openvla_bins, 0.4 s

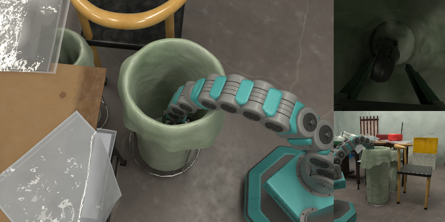R 32 61 1753, -5 33 94, -95 -31 6, 80. Camera 1936, 1 -36 -93

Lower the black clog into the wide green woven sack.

130 113 86 123 138 124 255
